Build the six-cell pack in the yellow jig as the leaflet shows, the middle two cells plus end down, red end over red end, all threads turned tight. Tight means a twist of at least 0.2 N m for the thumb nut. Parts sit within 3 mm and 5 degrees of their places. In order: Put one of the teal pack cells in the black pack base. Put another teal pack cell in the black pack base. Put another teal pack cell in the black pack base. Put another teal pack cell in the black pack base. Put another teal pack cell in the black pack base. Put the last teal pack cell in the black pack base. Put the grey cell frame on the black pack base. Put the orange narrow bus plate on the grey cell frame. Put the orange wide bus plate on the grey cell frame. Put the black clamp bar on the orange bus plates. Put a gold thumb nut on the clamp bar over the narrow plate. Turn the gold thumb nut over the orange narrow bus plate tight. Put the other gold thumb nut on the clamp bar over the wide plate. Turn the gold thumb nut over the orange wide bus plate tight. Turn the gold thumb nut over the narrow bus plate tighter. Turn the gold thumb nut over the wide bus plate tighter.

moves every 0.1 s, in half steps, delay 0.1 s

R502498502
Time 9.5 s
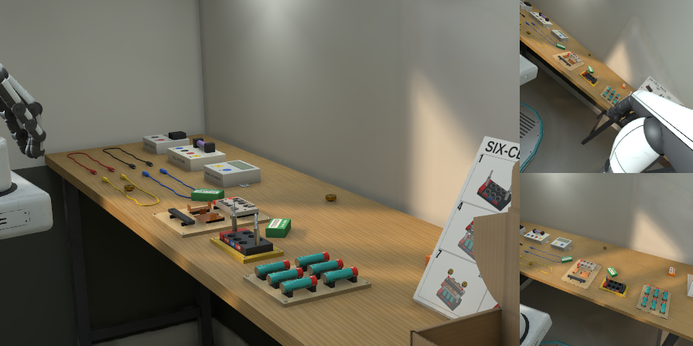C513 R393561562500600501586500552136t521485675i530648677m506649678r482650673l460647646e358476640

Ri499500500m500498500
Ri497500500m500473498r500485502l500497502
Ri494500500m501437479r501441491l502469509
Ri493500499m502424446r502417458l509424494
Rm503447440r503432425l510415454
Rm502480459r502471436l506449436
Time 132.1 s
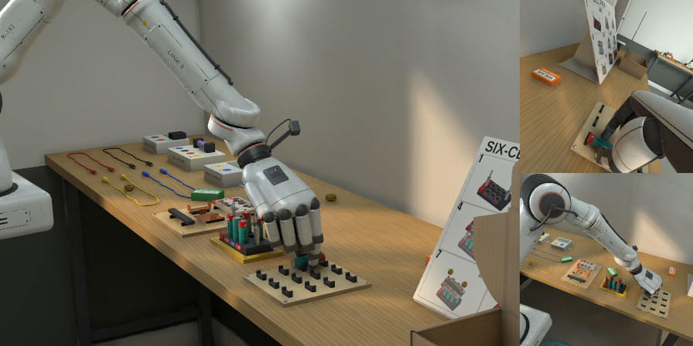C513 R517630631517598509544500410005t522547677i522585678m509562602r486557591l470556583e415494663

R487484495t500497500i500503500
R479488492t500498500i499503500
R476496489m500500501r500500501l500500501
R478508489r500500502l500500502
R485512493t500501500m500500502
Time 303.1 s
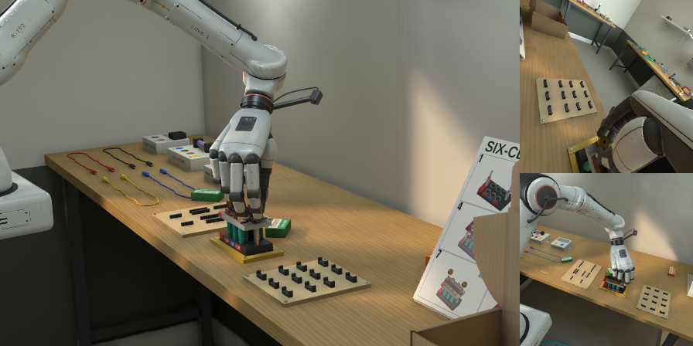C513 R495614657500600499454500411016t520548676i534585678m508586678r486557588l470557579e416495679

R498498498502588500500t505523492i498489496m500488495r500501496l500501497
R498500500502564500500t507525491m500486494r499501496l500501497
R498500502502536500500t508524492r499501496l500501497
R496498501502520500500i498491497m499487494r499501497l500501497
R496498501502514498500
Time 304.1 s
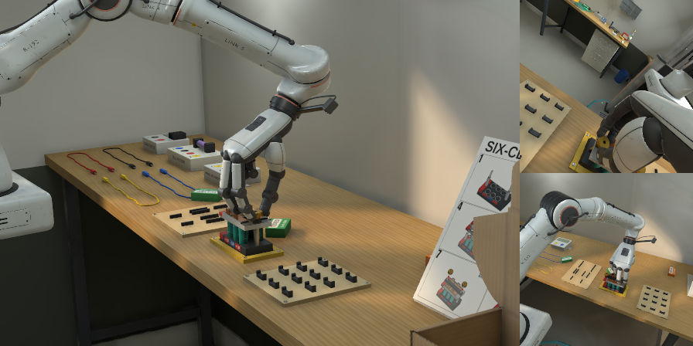C513 R495614657500600499409500459014t518549676i534584677m508585677r486560580l469560572e428509674

Rt510523493
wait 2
Rt505511497i498494498m500495498
Rt500499500i500499500m500499500
Rt500499500i500501500m500501500
R498498500t501499500i500502500m500502500
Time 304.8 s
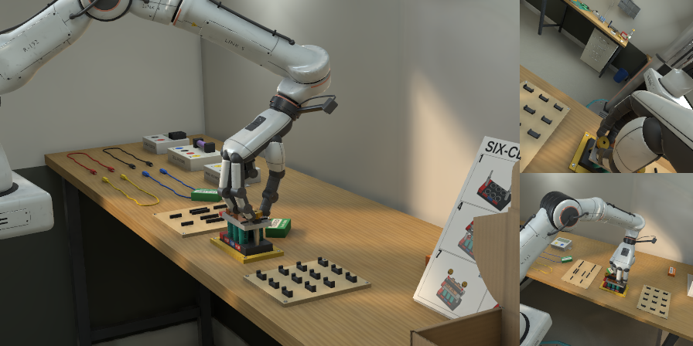C513 R495614657500600499409500460016t518547676i534584678m508585677r486561580l469560572e428509674

Rt501499500i500503500m500503500
Rt501498500i500503500m500503500
hold
hold
R498496500t501497500i500503500m500503500r500499502l501498504
R498494500t502497500i499504500m501503500r500497509l500498504
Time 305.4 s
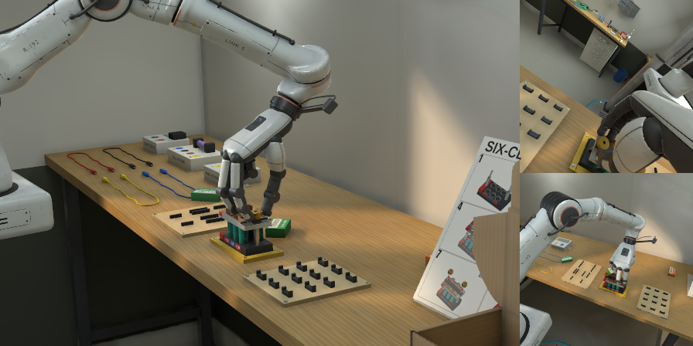C513 R495614657500600499408500460023t518544676i535589678m508589677r486561580l469560572e428509673

R498494500500476498500t503497500r500499507l501497508
R498496500500436500500m501502500r500499504l500499505
R495496503500408500500t502502500i500499500m500500501r500499507l501498507
R495496503498396500500t501509498i499496499m500497499r500499504l501499503
R497498504498414500500t500501500i499500500m500499500r500499505l501499504
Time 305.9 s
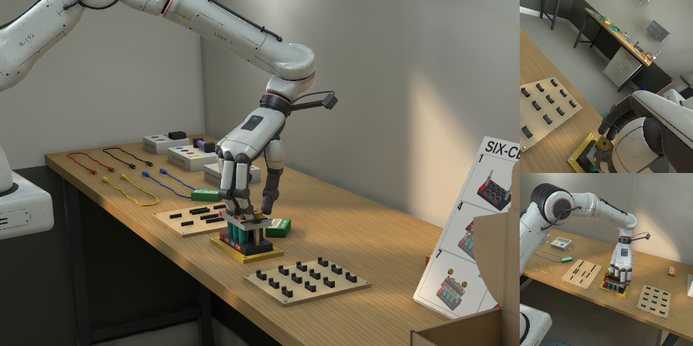C513 R495614657500600500425500434030t521541676i534592678m509592677r486558588l469556580e422501677

R497500504498446500500t501508498i500496499m500496498r500500499l501500499
R498502502498472500500t501515496i500493499m500493498r500500496l501501497
Rt501518495i499491498m499492497
Rt501515496r500500496l501501496
Rt499493502i501504501m500504502r500500503l500500503
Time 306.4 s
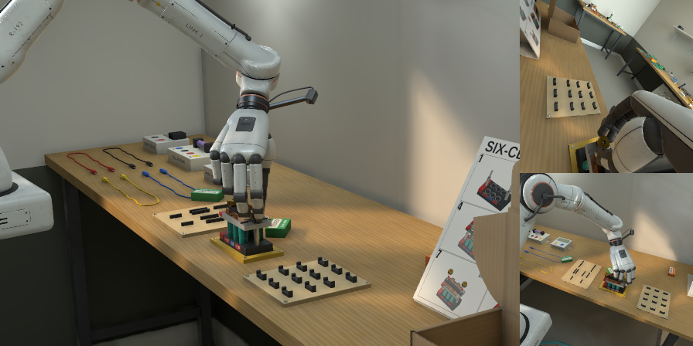C513 R495614658500600500472500404017t522548675i533587677m509587676r486557589l470556581e414493680

Rt500504500i500499500m500499501
R496498497t501516495i499492498m500493498r499501500l500500501
Rt503528490i498487496m500487495r500500496l501500496
Rm500490495r500500496l501501496
R498498498500520498500t502527490i498487496m500488495r500501496l501501497
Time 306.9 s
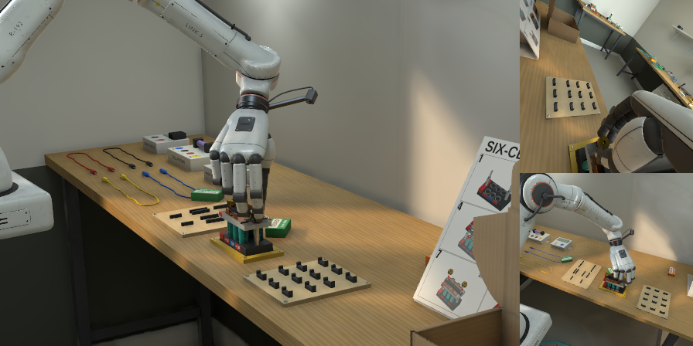C513 R495614657500600500472500404016t522549676i533586677m509585677r486557589l470556581e413493680

R498496498500558498500r500501496l500501497
R500498498502584500500r500501496l500501497
R500498498502594500500t506527490r500501496l500501497
R498498500502580500500
R498498500502552500500t510527491i498490497m498485494r499501497l500501497
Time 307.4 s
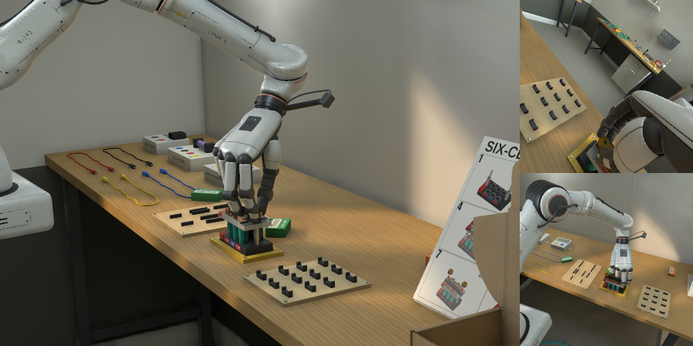C513 R495614657501600499433500425015t517549675i533584677m510587677r486558584l470558576e423502677

R498498500502528500500
R496498499502518500500t511527490m499486494r499502498l500501498
R496498499502512500500
R498498500502510500500t512525491i497489496m500488495r500502499
R498498500500508498500
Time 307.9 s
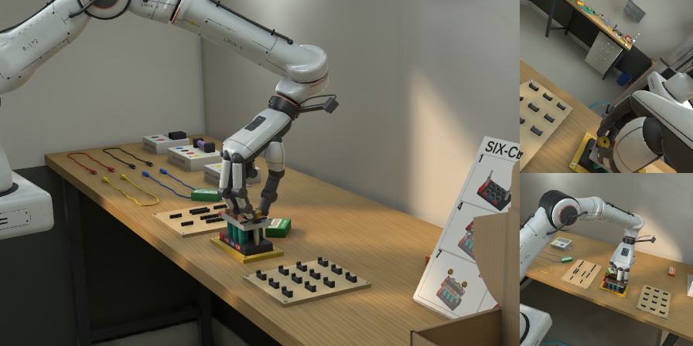C513 R495614657500600500411500455014t517550675i534584677m508586677r485560580l469560572e428508674

R496498499500506498500
R496498499500506500500
hold
Rt513525491
hold
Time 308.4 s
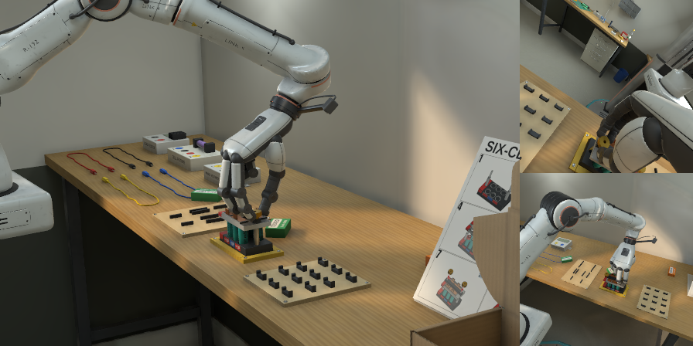C513 R495614657500600500409500459014t517550675i534584677m508586677r486561579l469560572e428509673

hold
Rt503517494i498492497m500491496
Rt499505499i500498499m500497499
Rt498499500i500501500m500501500
Rt498499500i500502500m500502500
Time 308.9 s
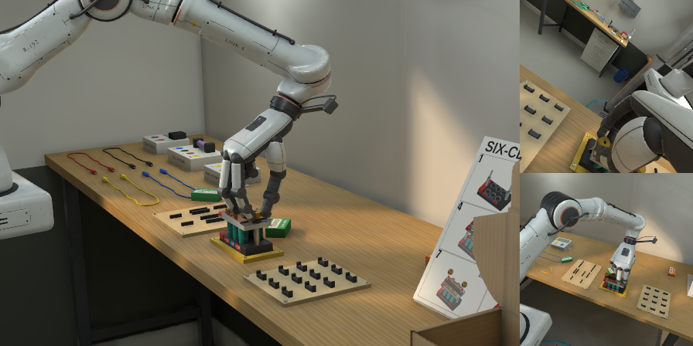C513 R495614657500600500409500459015t525549676i534584677m508586677r486561579l469560572e428509673

Rt499499499i500503500m500502500
Rt499499499m500502500
Rt499498499i500503500m500503500
R498496500t498496500i500504500m500503500r500499502l500499502
R498494500500490500500t498495501i500504501m501503501r500497509l501497507
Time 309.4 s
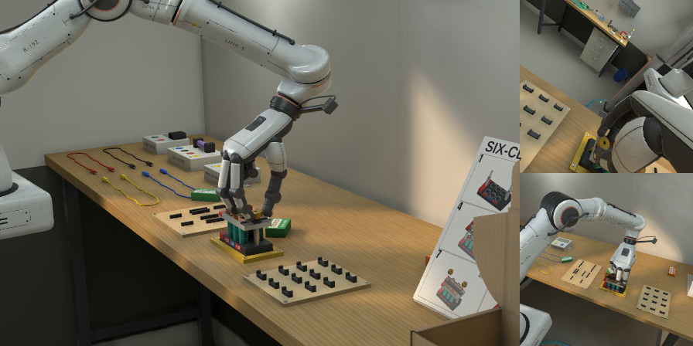C513 R495614657500600500408500460022t523545675i534588677m508589677r486561579l469560572e428509673

R498494502500452500500i500503501r500498506l501498505
R498496502500416498500t499500501i500500501m501499501r500498511l501497510
R497494504498398498500t500506499i499498500m500497499r500499507l501499506
R497496504498404500500t500502500i500499500m500499500r500499506l501499505
R497500504498432500500
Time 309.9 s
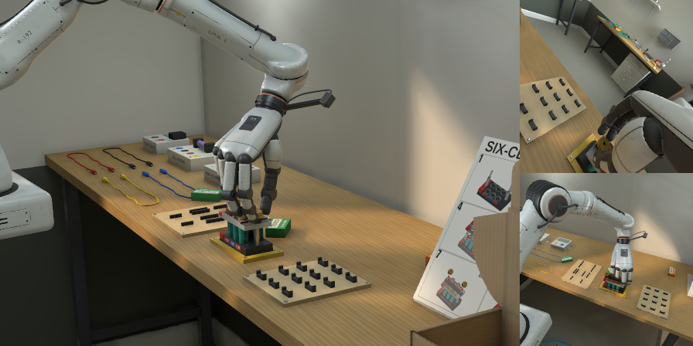C513 R495614657500600501441501420027t522542676i534591678m509590678r486557592l470555583e420499678

R498502502498464500500
R498500500498484500500
hold
hold
Rt500499500m500499500
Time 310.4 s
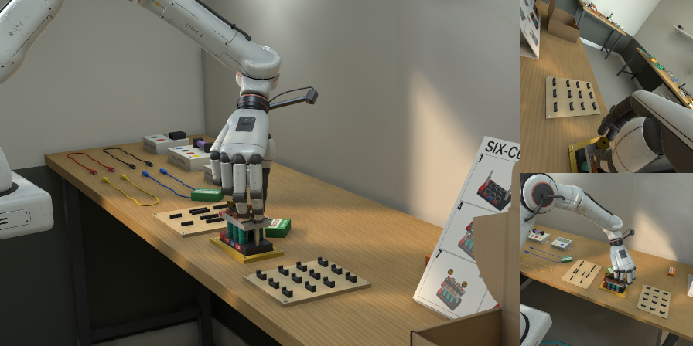C513 R495614657500600500472500404026t522543676i534591678m509590678r486557594l470555585e414493679

Rt500504500i500495500m500495500
Rt500504500m500494500
Rt500504500i500495500m500495500
Rt499500500i499500500m500499499
Rt501510497i499496498m500495497r500500498l500501498
Rt502520494i498491497m499491496r500500496l501500496
Rt503526491i498488496m499488495r500500496l501501496
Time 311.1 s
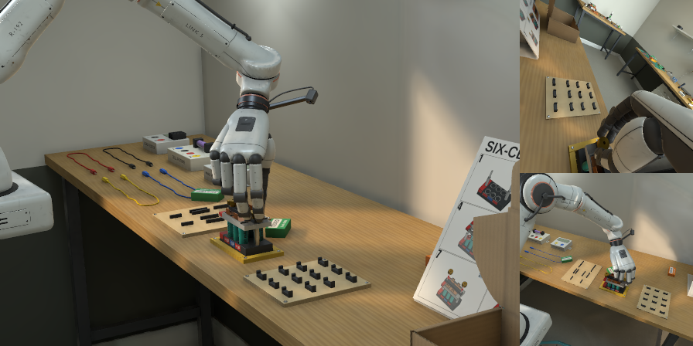C513 R495614657500600500472500404017t522547676i533585677m509585678r486557593l470556583e414493679

Rt502519494i499492497m500490496r500500496l501501496
R498496500500524498500t502519494i499491497m500490496r500500496l501501496
R498496498500560498500t502522493i498490497m500489496r500500496
R500498498500586500500t503521493i498491497r500501496l500501497
R498498498502594500500t505524492i498491497m499487494r500501496l500501497
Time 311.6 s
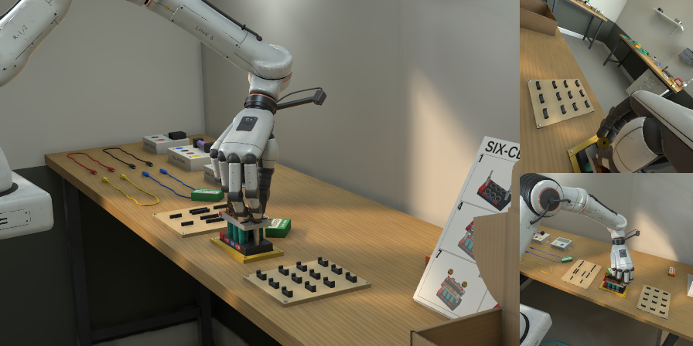C513 R495614657501600500453500412016t519547676i534583677m509586678r486557586l471557578e417496679

R498498500502576500500t508525492i498490497m499486494r499501496l500501497
R496500499504548501500i498492497m499484493r499501497l500501497
R496500501502526500500t509523492m499484493r499501497
R496498501502516500500t509522493i498493497m499485493r500502498l500501498
R498498502502512500500t510521493m499486494l500501499
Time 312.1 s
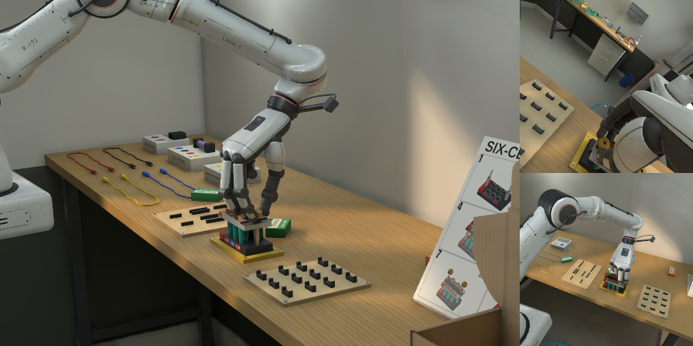C513 R495614657500600499412500453015t517548676i534583677m509586678r486558580l469559573e427507674

R498498500500508500500m499489495r500502499
R498498500500508500500r499502499
Rt510522493i497491497
R496498497500504498500i497490497m500488495
Rt510523493
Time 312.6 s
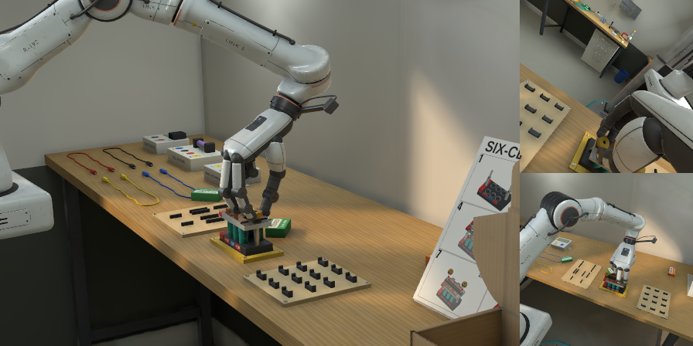C513 R495614657500600500409500458015t518548676i534584677m508585678r485561579l469560572e428509674

hold
R498498500
Rt510521493m500489495
Rt505510498i499495499m500495498
Rt498500500i500501500m500499500
Rt495499500m500501500
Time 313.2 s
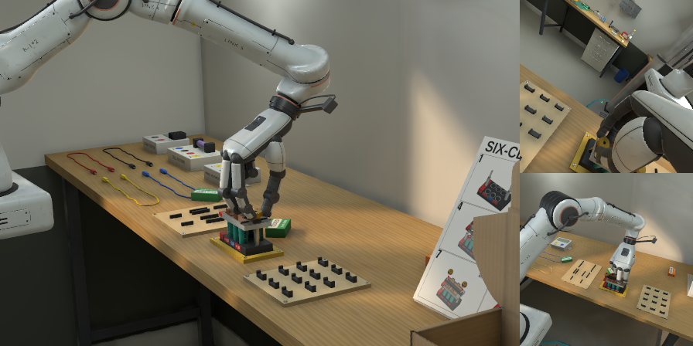C513 R495614657500600500409500459015t523548676i534583677m508585678r485561579l469560572e428508673

Rt496499500i500502500m500502500
Rt498498500i500502500
Rt499498499i500503500m500503500
Rt499498499i500503500
Rm500502500r500500501l500500501
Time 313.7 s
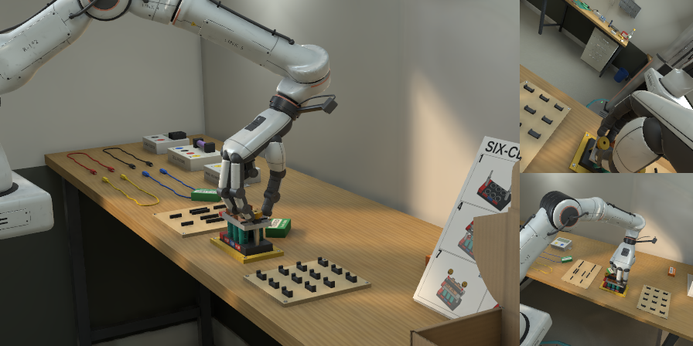C513 R495614657500600500409500459023t519544676i534587678m508589678r485561579l469560572e428508673

Rt501499500r501499502l499499502
Rt502499501i500502500m500501500r501497509l500497507
R498496500t502497501i500503500m501503500r501498506l500498505
R498494500t502498501r499499504l502498507
R498494500500478500500i500502500r500498505l502499505
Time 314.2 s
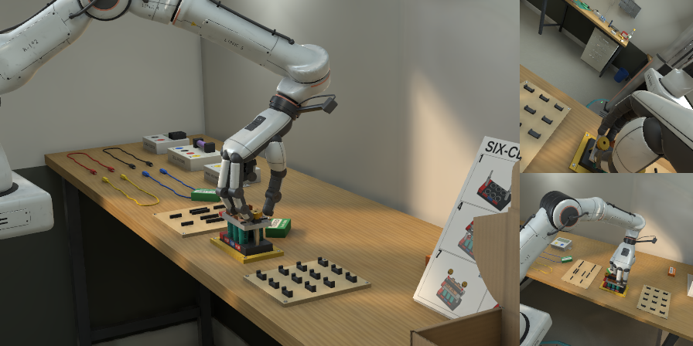C513 R495614657500600500409500459029t520541677i534591678m509592678r487558587l468557578e428508673

R498496502500442500500t501502500m500499500r500499507l501499505
R495496503500418500500t500504499i499500500m500498499r500500505
R495496503498410500500t501508499i499497500m500496499r499501500l501500500
R497500504498426500500t500501500i500501500m500499500r500500501l501500501
R498502502498454500500t500504499i500499500m500498500r500500499l501500499
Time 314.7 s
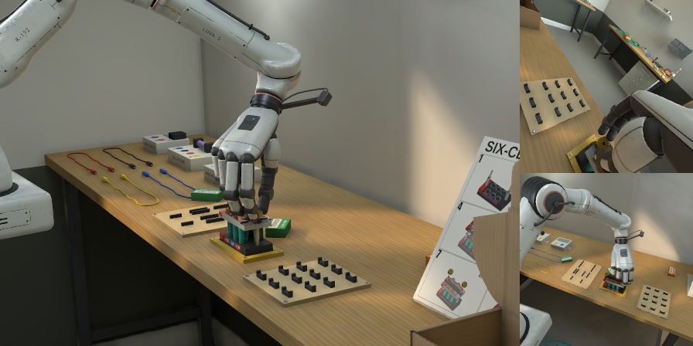C513 R495614657500600501448501414024t522545676i533591678m509590677r486557592l470556584e420498678

R498502502498476500500t499497500m500501500r500500501l500500501
Rm500501500r500500501
Rt499496500
Rt500499500
Rt500503500i500498500m500497500
Rt500504500i500496500m500496500
